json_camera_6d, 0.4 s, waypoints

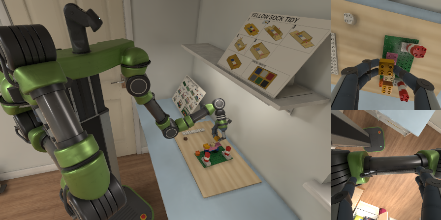R -309 49 480, -2 84 54, 76 36 -54, 126, tips 0 -75 146, 12 74 147, -12 74 147. L 350 184 1197, -4 82 57, 40 54 -75, 25, tips 0 22 144, 12 -20 146, -12 -20 146. Base. Camera 1699, 2 -84 -54
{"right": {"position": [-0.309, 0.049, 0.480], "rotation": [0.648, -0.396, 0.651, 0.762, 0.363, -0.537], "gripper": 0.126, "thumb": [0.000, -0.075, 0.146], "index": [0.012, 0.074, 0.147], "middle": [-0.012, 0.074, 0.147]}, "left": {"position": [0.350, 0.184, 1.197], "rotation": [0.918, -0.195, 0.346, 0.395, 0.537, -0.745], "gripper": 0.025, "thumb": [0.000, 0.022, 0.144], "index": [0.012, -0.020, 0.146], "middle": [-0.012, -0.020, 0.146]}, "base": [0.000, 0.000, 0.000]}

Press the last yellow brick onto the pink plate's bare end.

{"right": {"position": [-0.310, 0.049, 0.481], "rotation": [0.648, -0.397, 0.650, 0.762, 0.361, -0.538], "gripper": 0.126, "thumb": [0.000, -0.075, 0.146], "index": [0.012, 0.074, 0.147], "middle": [-0.012, 0.074, 0.147]}, "left": {"position": [0.361, 0.205, 1.197], "rotation": [0.930, -0.180, 0.320, 0.365, 0.544, -0.755], "gripper": 0.010, "thumb": [0.000, -0.004, 0.133], "index": [0.012, 0.001, 0.138], "middle": [-0.012, 0.000, 0.138]}, "base": [0.000, 0.000, 0.000]}
